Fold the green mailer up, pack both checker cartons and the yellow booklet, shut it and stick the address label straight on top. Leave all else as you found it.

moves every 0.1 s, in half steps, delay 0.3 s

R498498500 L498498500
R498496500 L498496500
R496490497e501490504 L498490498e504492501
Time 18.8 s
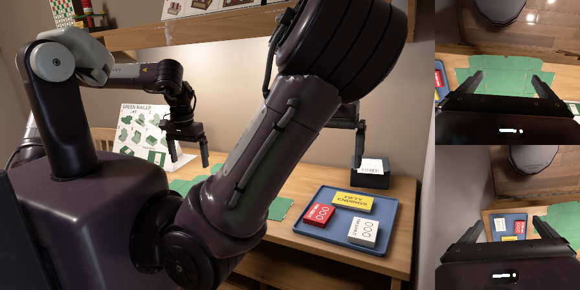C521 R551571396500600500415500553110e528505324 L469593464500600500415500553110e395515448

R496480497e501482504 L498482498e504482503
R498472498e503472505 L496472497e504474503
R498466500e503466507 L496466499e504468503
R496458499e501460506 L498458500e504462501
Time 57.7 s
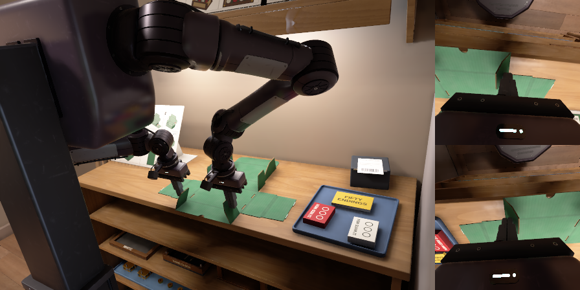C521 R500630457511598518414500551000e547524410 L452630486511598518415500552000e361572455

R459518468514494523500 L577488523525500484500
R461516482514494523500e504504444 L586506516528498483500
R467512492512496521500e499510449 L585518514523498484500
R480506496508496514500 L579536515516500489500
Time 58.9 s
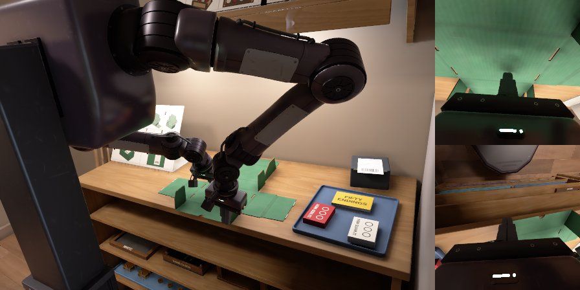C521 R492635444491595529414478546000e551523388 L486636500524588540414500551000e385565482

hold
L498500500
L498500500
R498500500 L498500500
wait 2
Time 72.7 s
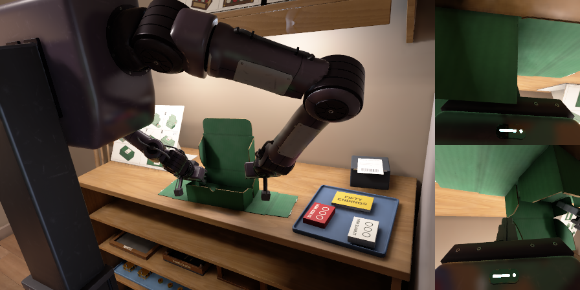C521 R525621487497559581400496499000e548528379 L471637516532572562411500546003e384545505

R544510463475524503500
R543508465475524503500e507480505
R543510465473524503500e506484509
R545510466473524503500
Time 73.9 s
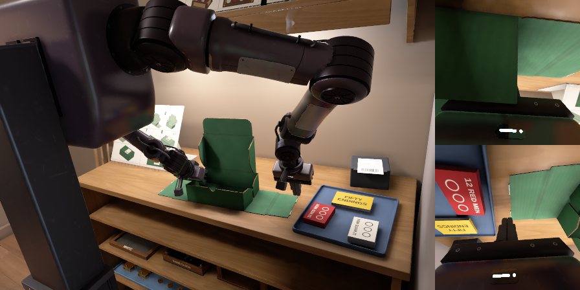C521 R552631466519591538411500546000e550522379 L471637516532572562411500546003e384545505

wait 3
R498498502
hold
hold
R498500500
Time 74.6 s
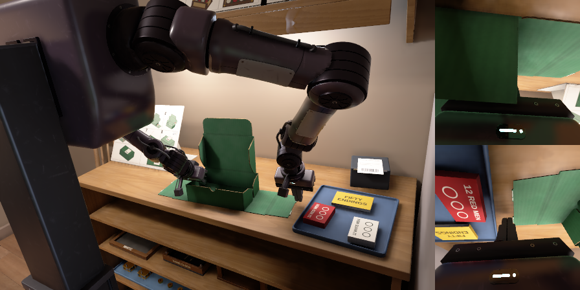C521 R552635465520590538411500546000e549524380 L471637516532572562411500546003e384545505

R498514500
R496528499
R492528500
R489522502 L497508495
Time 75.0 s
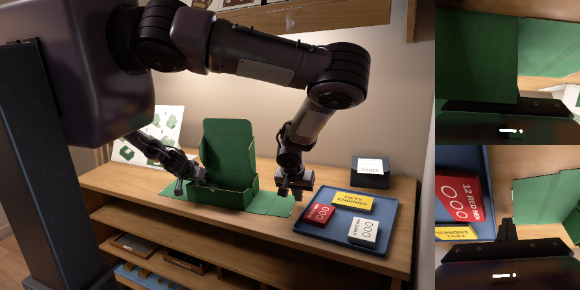C521 R552635466520590538411500546000e549524380 L471637516532572562411500546003e384545505

R485510505
R480504508500500502500
R478494510502500509500
R480482508507498516500
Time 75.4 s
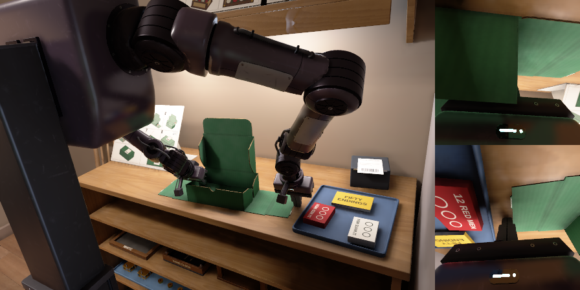C521 R552640466520590538411500546000e548527382 L471637516532572562411500546003e384545505

R478468510512498523500e507478485
R473462513515498529500
R469458514518500532500
R466458516522500533500
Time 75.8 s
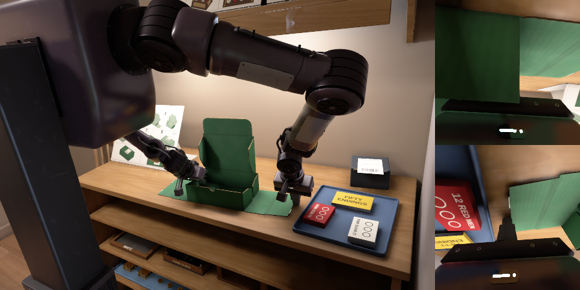C521 R550638466514591540412493546000e549526381 L471637516532572562411500546003e383545505

R466460516524500535500
R469460514524500535500
R469464514525502531500
R471466513525504527500
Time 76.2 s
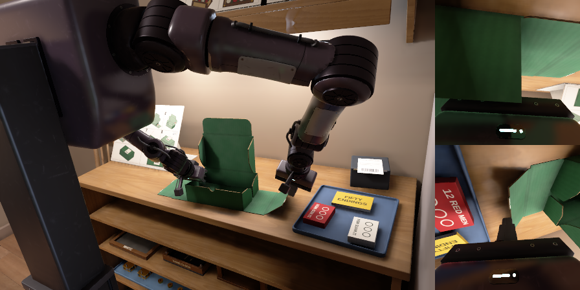C521 R546629468495585552416468544000e550521375 L471637516531572562411500545003e383545505

R473470511522506522500
R480476508519504520500
R487486506
R493494503504500503500
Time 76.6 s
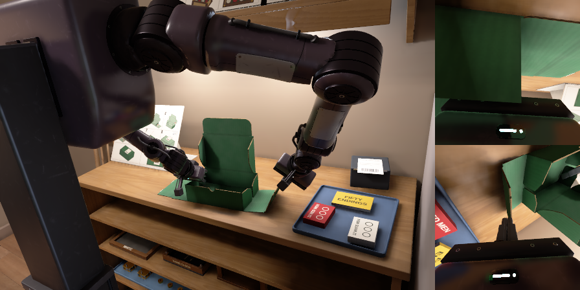C521 R541622471479571567427443538000e549519371 L471637516531572562411500545003e383545505

hold
hold
hold
hold
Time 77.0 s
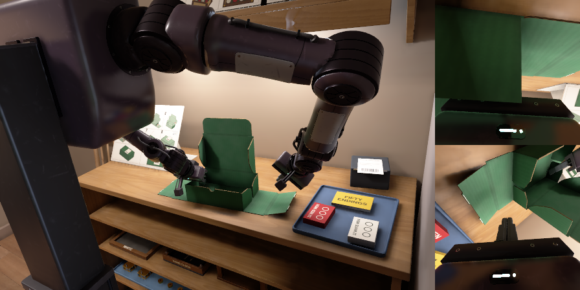C521 R539620472475565572432436535000e548519369 L471637516532572562411500546003e383545505

R498500498
hold
hold
R498500500
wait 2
R509506494493500493500
R519512487486500485500
R526518482482498478500
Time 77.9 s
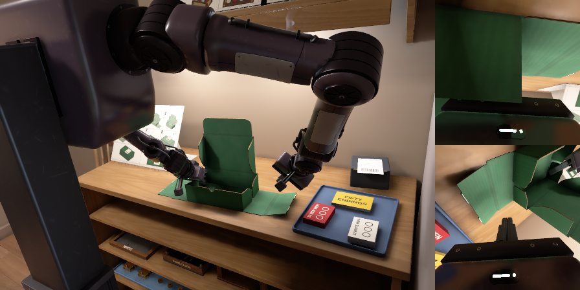C521 R539620472475565572432436535000e548520369 L471637516532572562411500546003e383545505

R530522481479496474500
R534524480477496471500
R533524478477498471500
R530522479479498474500
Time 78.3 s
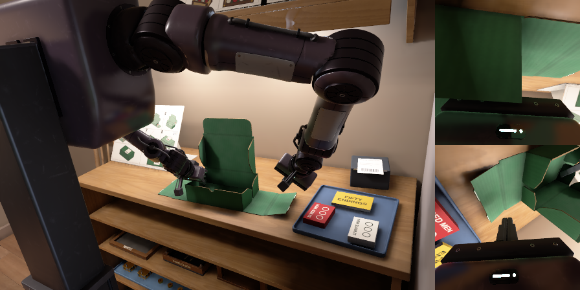C521 R543623469482574565426446540000e549519369 L471637516532572562411500546003e383545505

R526524482480498476500
R514532490484498479500e503514529
R500540498489500484500e502520535
R493542503492500486500
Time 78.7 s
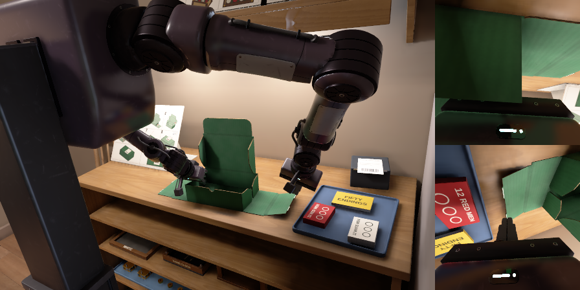C521 R549628465496585553417468545000e549519372 L471637516532572562411500546003e383545505

R487538504494500489500
R482522507
R480504508
R482486509503500505500
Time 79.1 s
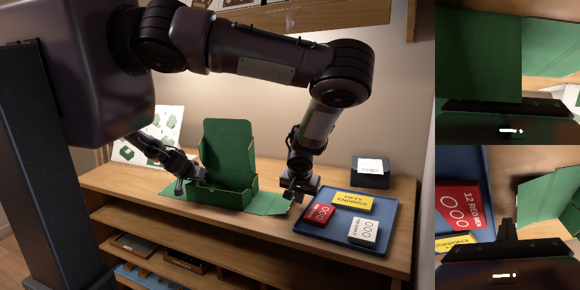C521 R552637464509590543412486546000e549523378 L471637516532572562411500546003e383545505

R484472507506500511500
R482466509509500516500
R482464509511500518500
R482464509514500521500
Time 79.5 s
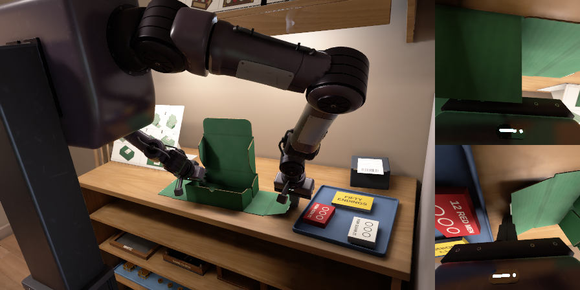C521 R549639466510590542412488547000e549525380 L471637516532572562411500546003e383545505

R482464509518502526500
R482464509520502526500
R480466508521502526500
R478468510524504525500
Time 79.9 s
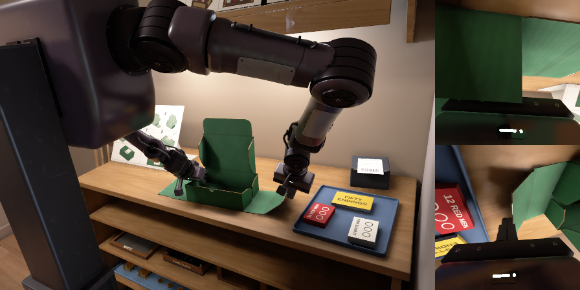C521 R546631467498587550415472545000e549522375 L471637516532572562411500546003e383545505

R478470510522506524500
R480474508519504520500
R484478507515504515500
R489488504511502508500
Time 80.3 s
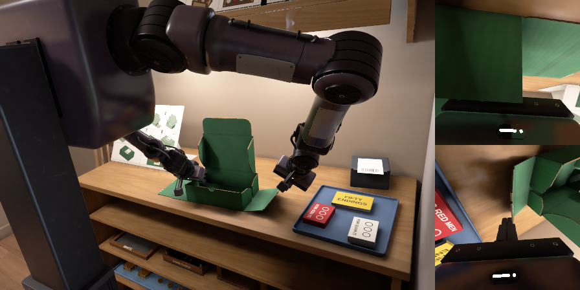C521 R542624470483575563424449541000e549519370 L471637516532572562411501546003e383545505

R496496501504500503500
hold
hold
hold
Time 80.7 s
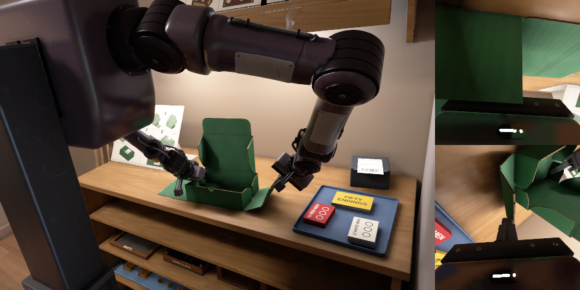C521 R539620471477565572432436536000e548519368 L472637516533572562411501546003e383545505

hold
R496498501
hold
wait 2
R498498502500500500540
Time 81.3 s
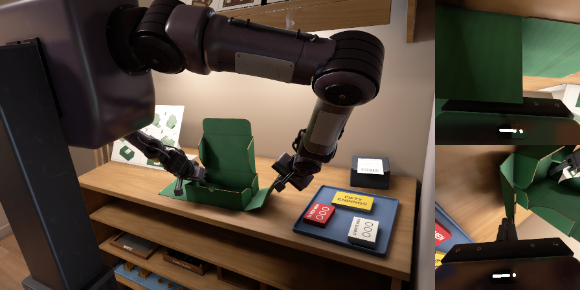C521 R538620471476565572432436536000e548519368 L472637516532572562411500546003e383545505

R498498502500500500540
R498498500500500500540
R498498500500500500540
R498498500500500500540
R498498500500500500533
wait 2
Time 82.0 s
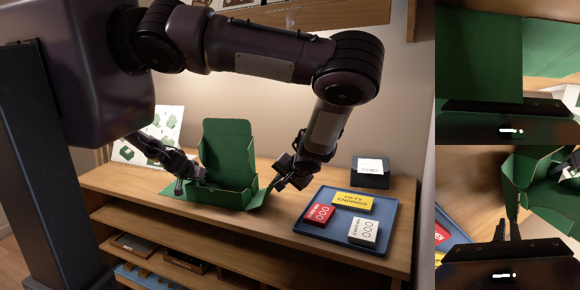C521 R538620471476566572432436536016e548519368 L472637516532572562411500546003e383545505

hold
hold
R491496506506504501500
R477492516513508507500
R465490526517510509500
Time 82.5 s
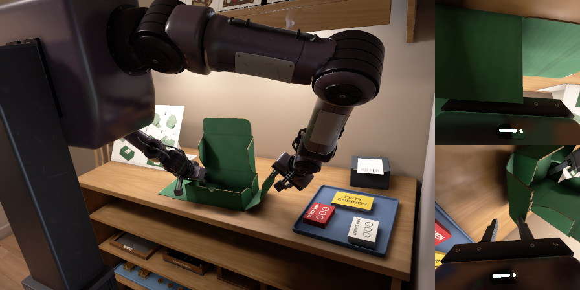C521 R538620471476566572432436536042e548519368 L472637516532572562411501546003e383545505

R459490533519510510500
R458494537518510512500
R460502539514508513500e495534528
R462506538507504507500
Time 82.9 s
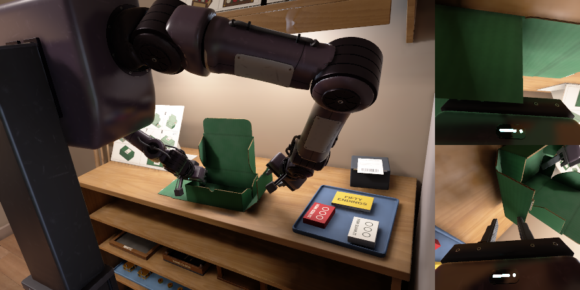C521 R533618475478557579438429533042e548522368 L472637516532572562411500546003e383545505

R462506531
R463506524497500493500
R464512518494500491500
R464520516492500488500
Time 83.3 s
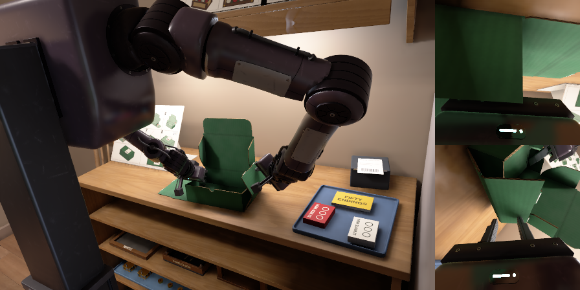C521 R525618483477548585445422529042e547528373 L472637516532572562411500546003e384545505

R469526513490500486500
R478530508487500481500
R485526503486498477500
R492522500483498472500
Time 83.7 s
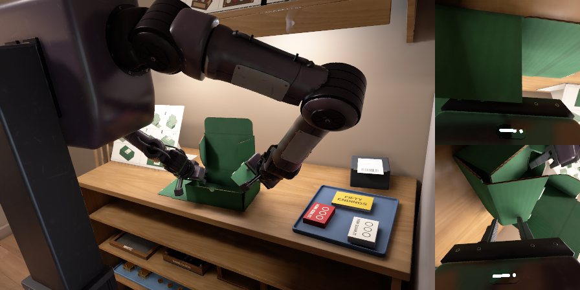C521 R519620487482551584440427532043e546531376 L471637516531572562411500545003e383545505

R490520500481500470500
R489518502482500468500
R489518502480498466500
R492520500480498466497e495514536
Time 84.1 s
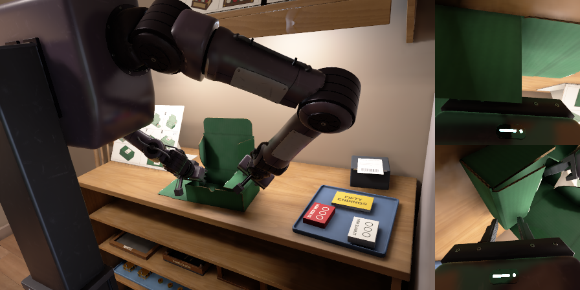C521 R516624489492562578428442538042e545533379 L471637516531572562411500545003e383545505

R492524500482498468509e493518539
R494526501482500468500e489522539 L499508494502502498500
R494526501480500466500
R494526499480498468500
